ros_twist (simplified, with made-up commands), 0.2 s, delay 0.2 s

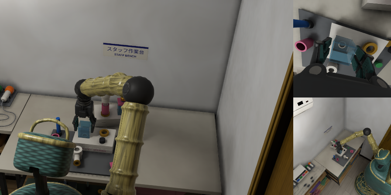R 747 -46 109, 0 0 -100, -7 -100 0, 68. Camera -860 -258 1481, 81 -4 -59, 0 -100 7

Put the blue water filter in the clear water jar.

twist: {linear: {x: 0.000, y: 0.006, z: 0.103}, angular: {x: 0.00, y: 0.00, z: 0.00}}
gripper: {position: 0.068}
